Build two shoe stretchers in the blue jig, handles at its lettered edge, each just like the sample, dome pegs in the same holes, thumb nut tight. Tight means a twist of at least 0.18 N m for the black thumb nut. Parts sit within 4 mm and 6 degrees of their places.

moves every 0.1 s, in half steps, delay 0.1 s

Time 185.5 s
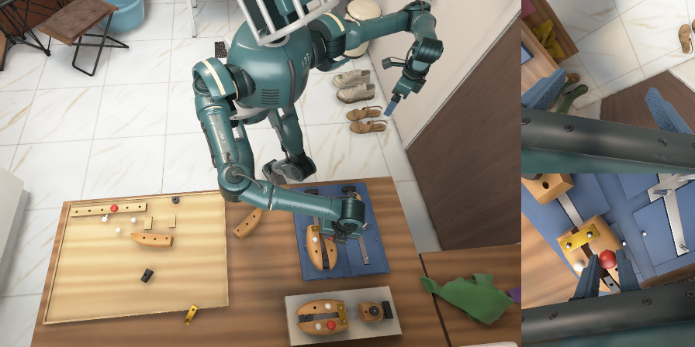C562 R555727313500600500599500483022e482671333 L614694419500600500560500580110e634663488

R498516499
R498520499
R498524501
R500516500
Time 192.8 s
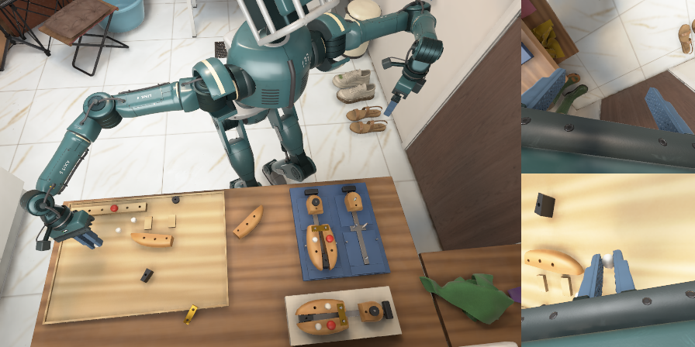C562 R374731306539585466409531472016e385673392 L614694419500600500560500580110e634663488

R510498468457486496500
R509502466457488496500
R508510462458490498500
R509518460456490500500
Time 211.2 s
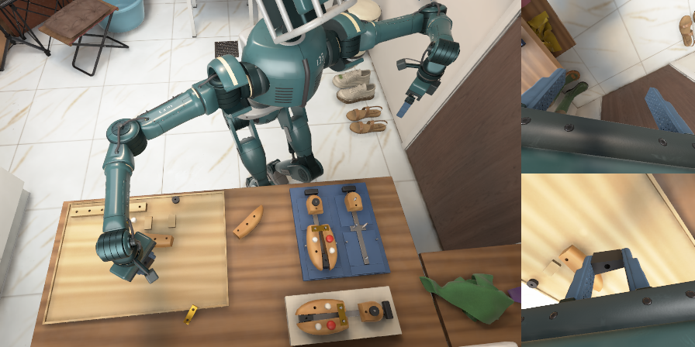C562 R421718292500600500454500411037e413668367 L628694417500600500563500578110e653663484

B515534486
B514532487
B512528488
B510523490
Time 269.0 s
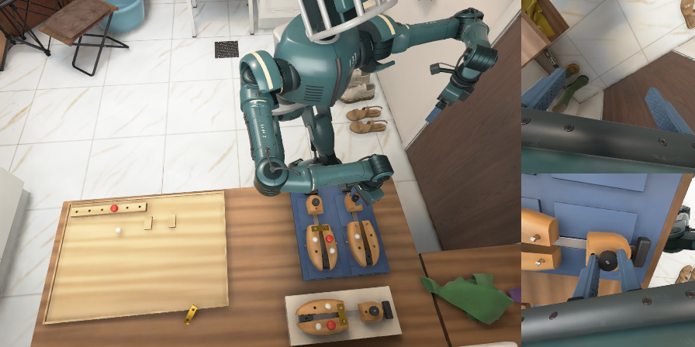C562 R580731346500600499457501590026e505674338 L648695412500600500568500574110e675663479

hold
hold
R500500500500492500500
R500500500500452500500
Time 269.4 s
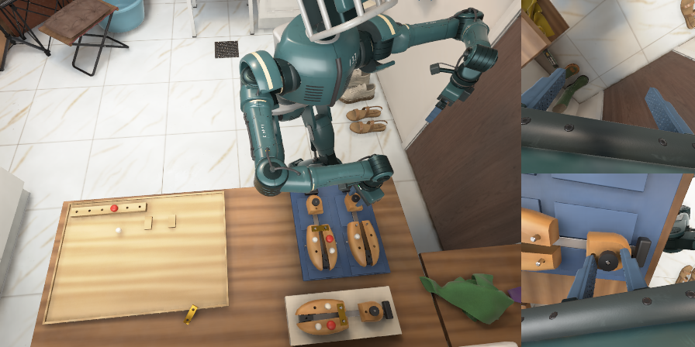C562 R580731346500600499455501589033e505674338 L648695412500600500568500574110e675663479

R500500500500410500500
R500500500500388500500
R501500502500384500500
R501500502502382499500
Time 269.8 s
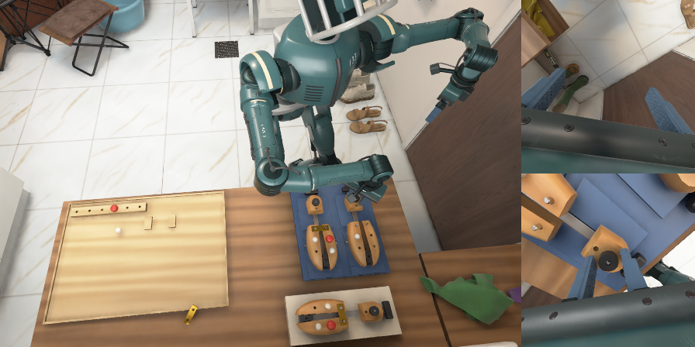C562 R580731346500600499407500538033e505674338 L648695412500600500568500574110e675663479

R500500500502382499500e502488499
R499500498500382500500
R499500498500382500500
R500500500500382500500
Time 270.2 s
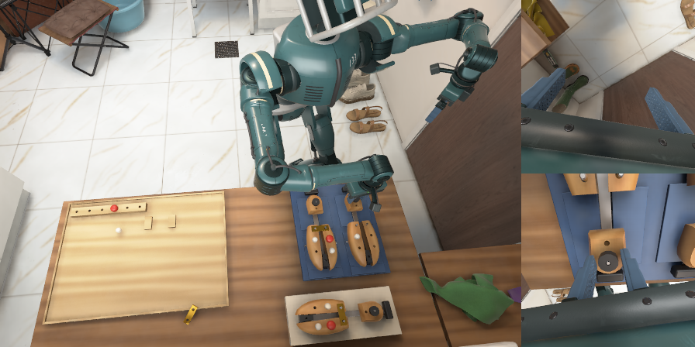C562 R580731346499600499411499455033e506672338 L648695412500600500568500574110e675663479

R500500500500382500500
R500500500502382499500
R500500500502382499500
R500500500502382499500
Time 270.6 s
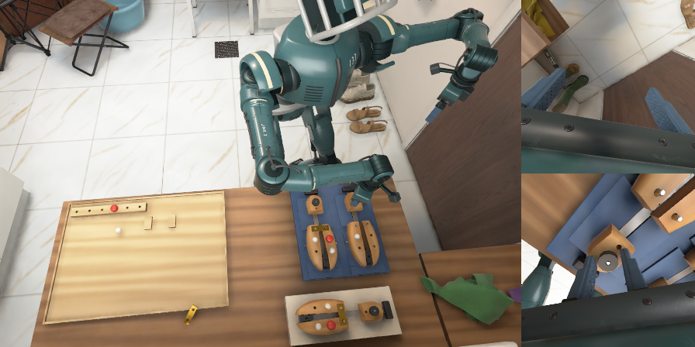C562 R580731346499600500474499403033e506672338 L648694412500600500568500574110e675663479

R500500500500382500500
R500500500500382500500
R500500500500382500500
R500500500502382499500
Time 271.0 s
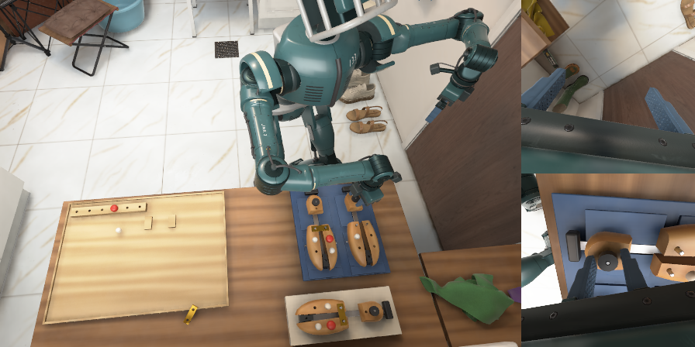C562 R580731346499600499555500417033e506672338 L648695412500600500568500574110e675663479

R500500500502382499500
R500500500502382499500
R500500500500382500500
R500500500500382500500
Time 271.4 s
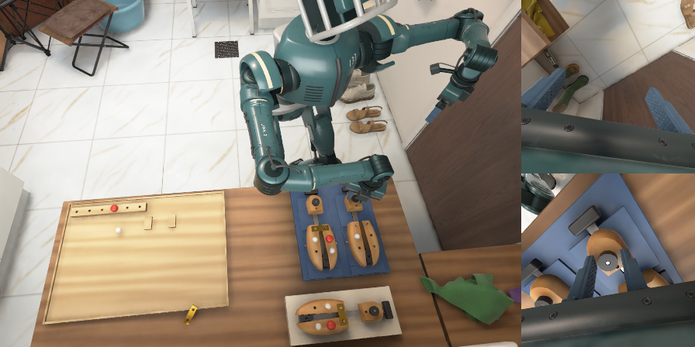C562 R580731346499600499599501486033e506672338 L648695412500600500568500574110e675663479

R500500500500382500500e500494500
R500500500502384499500
R500500500502384499500
R500502500500382500500
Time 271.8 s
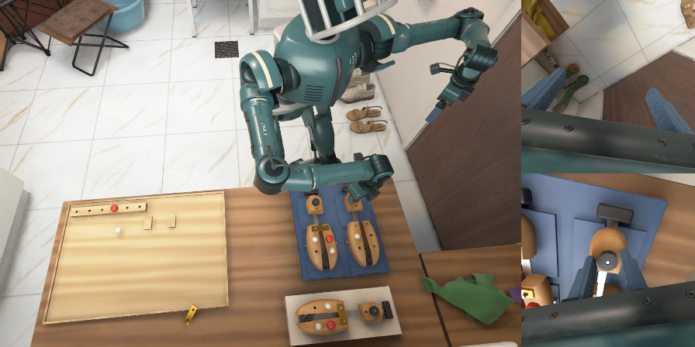C562 R580731346500600499576501565033e506671338 L648695412500600500568500574110e675663479

R500500500500390500479
R500500500500428500500
hold
hold
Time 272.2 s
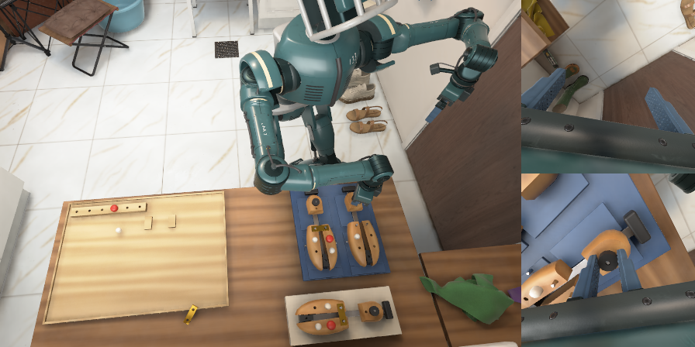C562 R580731346500600499533501594025e506671338 L648695412500600500568500574110e675663479

R500500500500508500500
R500500500500546500500
R500500500500590500500
R500500500500614500500
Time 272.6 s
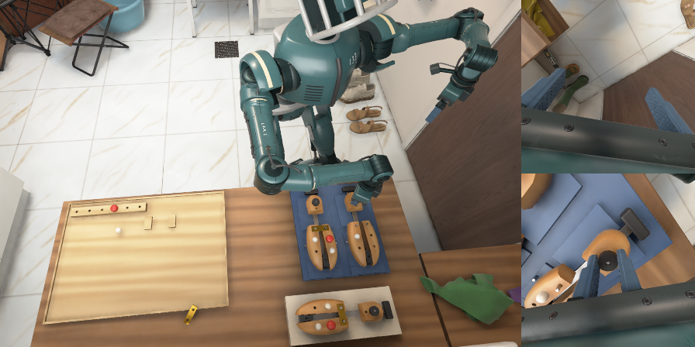C562 R580731346500600499561501579025e506672338 L648695412500600500568500574110e675663479

R500500500500618500500e502492499
R500500500500618500500
R500500500498618501500
R500500500498618501500
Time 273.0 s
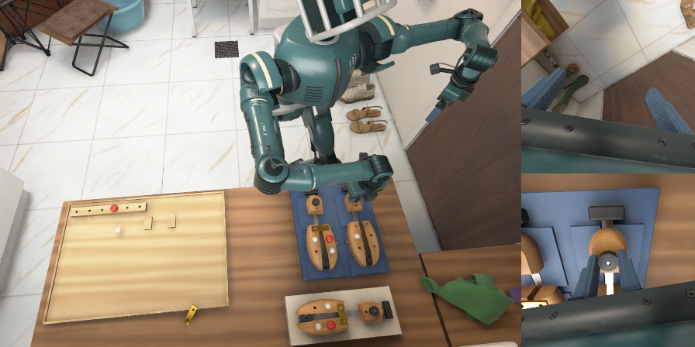C562 R580731346500600499600500507025e505671338 L648694412500600500567500574110e675663479

R500500500500618500500
R500500500500618500500
R500500500500618500500
R500500500500618500500
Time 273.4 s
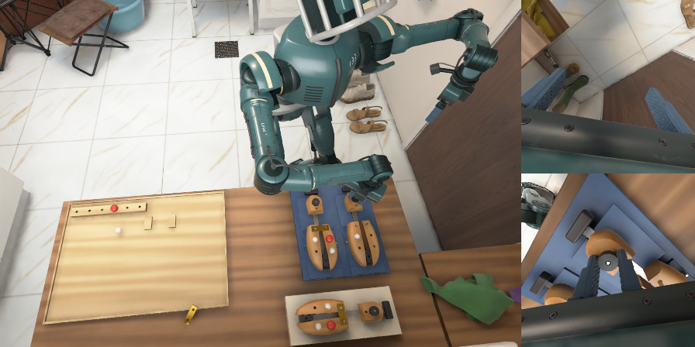C562 R580731346500600499571500430025e505671338 L648694412500600500568500574110e675663479

R500500500500618500500
R500500500500618500500
R500500500501618502500
R500500500501618502500
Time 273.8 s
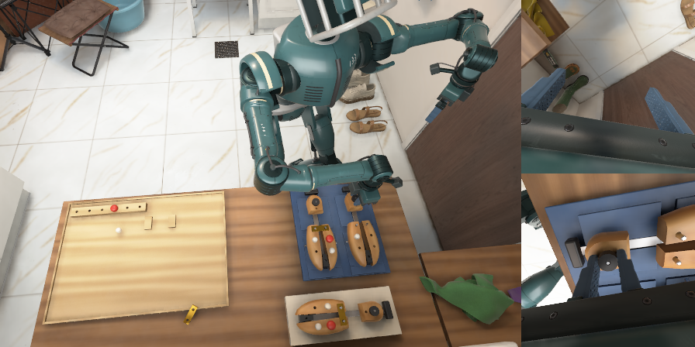C562 R580731346500600499495499400025e505672338 L648694412500600500568500574110e675663479

R500500500500618500500
R500500500498618501500
R500500500498618501500
R500500500498618501500
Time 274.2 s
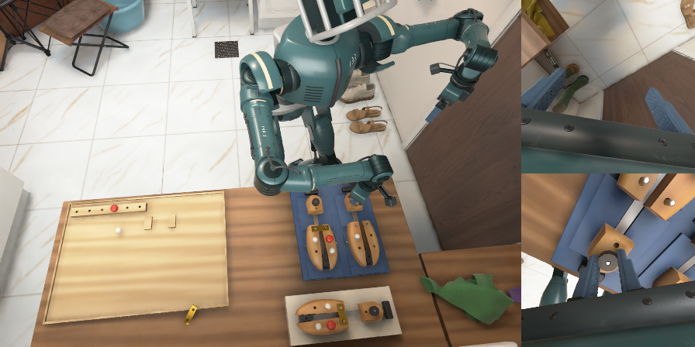C562 R580731346500600499422499438025e505673338 L648695412500600500568500574110e675663479

R500500500500618500500e500498500
R500500500500618500500
R500500500499618502500
R500500500501618502500
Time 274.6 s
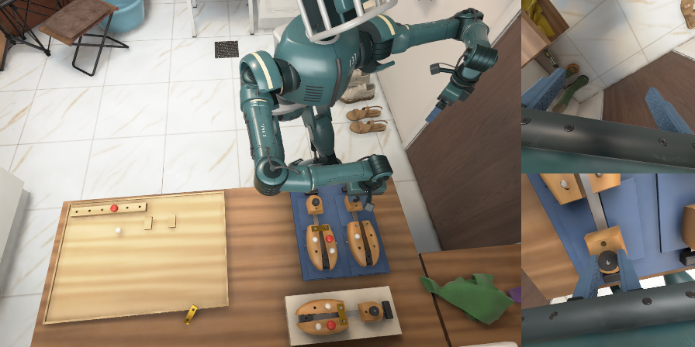C562 R580731346500600499401500517025e505673338 L648695412500600500568500574110e675663479

R500500500500618500500
R500500500500618500500
R500500500501610502500
R500500500501570502500
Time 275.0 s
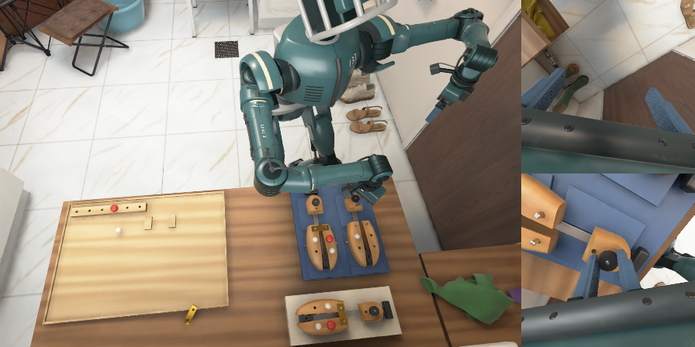C562 R580731346500600499446501584025e505674338 L648695412500600500568500574110e675663479

R500500500500528500500
hold
hold
R500500500501500502515
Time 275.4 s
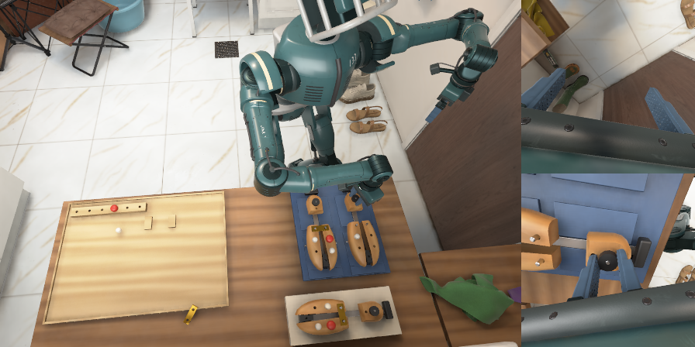C562 R580732346500600499457501590025e505674338 L648695412500600500568500574110e675663479

R500500500500500500509
R500500500500500500500
hold
R500500500500492500500
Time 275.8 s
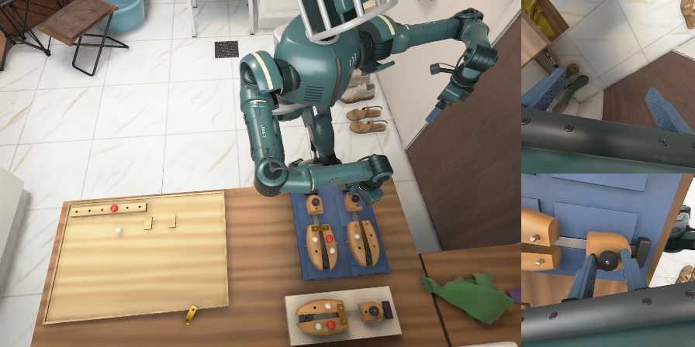C562 R580731346500600499457501590034e505674338 L648694412500600500568500574110e675663479

R500500500500452500500
R500500500500410500500e502488499
R500500500500388500500
R500500500500382500500
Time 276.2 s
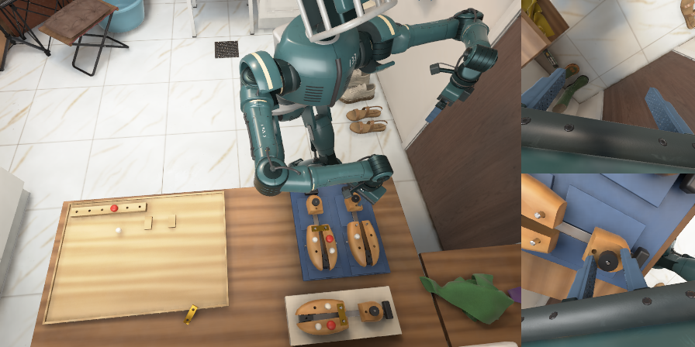C562 R580732346500600499417500556034e505673338 L648695412500600500568500574110e675663479

R500500500500382500500
R500500500500382500500
R500500500502382499500
R500500500502382499500
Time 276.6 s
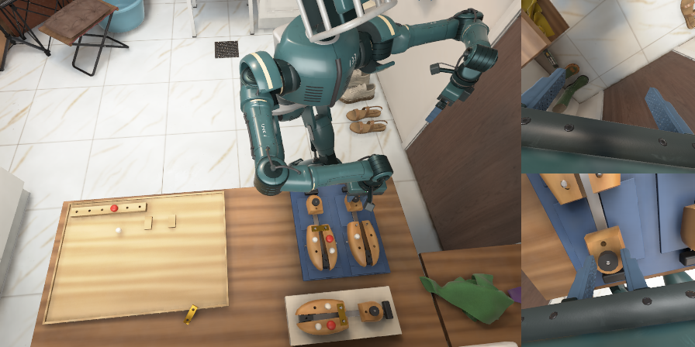C562 R580732347500600499403499475034e505673338 L648694412500600500568500574110e675663479

R500500500500384500500
R500500500500382500500
R500498500500382500500
R499500498500382500500
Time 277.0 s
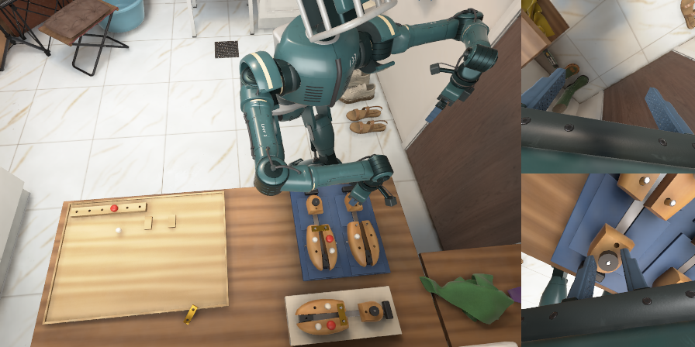C562 R580731346499600499455499411034e506673338 L648695412500600500568500574110e675663479

R500500500500382500500
R500500500502382499500
R500500500502382499500
R500500500502382499500e500494500
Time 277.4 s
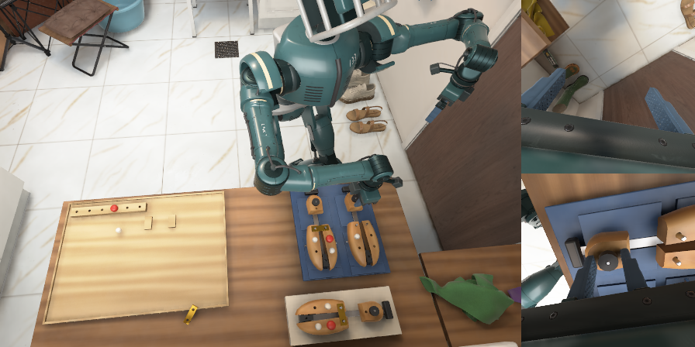C562 R580731346500600499537500407034e505672338 L648695412500600500568500574110e675663479

R500500500500382500500
R500500500500382500500
R500502500500382500500
R500500500502382499500
